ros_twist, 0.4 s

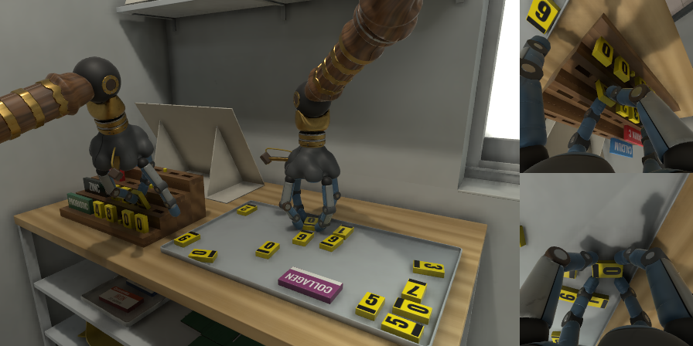R 767 -232 23, 0 0 -100, 72 -69 0, 46, tips 0 -32 180, 32 -1 180, 0 33 180, -33 0 180. L 635 150 98, 39 11 -92, -90 25 -35, 7, tips 0 13 180, 116 0 177, 0 -13 179, -116 0 177. Base. Camera -33 -386 377, 91 32 -28, 32 -95 -2

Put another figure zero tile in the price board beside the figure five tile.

right_twist: {linear: {x: 0.000, y: 0.000, z: 0.000}, angular: {x: 0.00, y: 0.00, z: 0.00}}
right_gripper: {position: 0.026}
right_thumb: {thumb_x: 0.000, thumb_y: 0.013, thumb_z: -0.004}
right_index: {index_x: -0.016, index_y: 0.001, index_z: -0.008}
right_middle: {middle_x: 0.002, middle_y: -0.012, middle_z: -0.008}
right_ring: {ring_x: 0.016, ring_y: 0.001, ring_z: -0.010}
left_twist: {linear: {x: 0.016, y: -0.003, z: -0.006}, angular: {x: 0.05, y: 0.33, z: -0.01}}
left_gripper: {position: 0.000}
left_thumb: {thumb_x: 0.000, thumb_y: 0.000, thumb_z: 0.000}
left_index: {index_x: 0.000, index_y: 0.000, index_z: 0.000}
left_middle: {middle_x: 0.000, middle_y: 0.000, middle_z: 0.000}
left_ring: {ring_x: 0.000, ring_y: 0.000, ring_z: 0.000}
cmd_vel: {linear: {x: 0.000, y: 0.000}, angular: {z: 0.000}}
